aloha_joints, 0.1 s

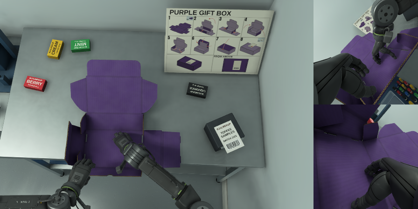R joints 75 28 -77 84 65 -58 17, 606 -34 864, 1 0 -100, 76 64 1, 70, tips 12 -3 104, 18 80 105, 3 79 104, -11 81 102, -23 81 89. L joints 96 45 -94 132 42 -73 80, 487 65 968, 27 -8 -96, -92 27 -28, 32, tips 13 -17 105, 17 -61 105, 3 -61 105, -11 -62 102, -23 -66 92. Torso joints 637. Base. Camera 325 -182 2160, 34 1 -94, 5 -100 1
[1.680, 0.783, -1.635, 2.296, 0.728, -1.265, 1.390, 0.40, 0.013, -0.017, 0.105, 0.017, -0.061, 0.105, 0.003, -0.061, 0.105, -0.011, -0.062, 0.102, -0.023, -0.066, 0.092, 1.303, 0.483, -1.351, 1.470, 1.141, -1.005, 0.299, 0.87, 0.012, -0.003, 0.104, 0.018, 0.080, 0.105, 0.003, 0.079, 0.104, -0.011, 0.081, 0.102, -0.023, 0.081, 0.089, 0.637, 0.000, 0.000, 0.000]

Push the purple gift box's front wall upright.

[1.662, 0.704, -1.743, 2.290, 0.594, -1.308, 1.545, 0.40, 0.013, -0.017, 0.105, 0.017, -0.061, 0.105, 0.003, -0.060, 0.105, -0.011, -0.061, 0.102, -0.023, -0.064, 0.092, 1.289, 0.480, -1.358, 1.456, 1.140, -0.996, 0.292, 0.86, 0.012, -0.001, 0.105, 0.017, 0.080, 0.106, 0.003, 0.080, 0.105, -0.011, 0.081, 0.102, -0.024, 0.081, 0.089, 0.637, 0.000, 0.000, 0.000]
